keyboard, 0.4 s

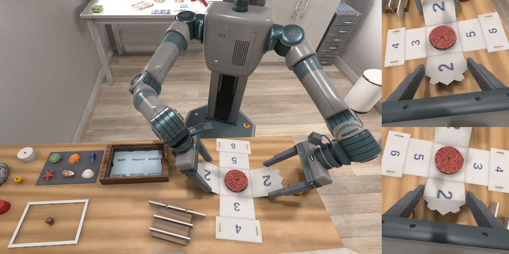R 69 621 343, 46 89 -4, -9 0 -100, 102. L 275 620 325, -61 79 5, 9 0 100, 102. Base. Camera 667, 2 75 66, 100 -2 0

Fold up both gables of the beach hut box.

R> a4 f8 w1 k1 l3 z15 L> d4 f8 s1 j3 z15
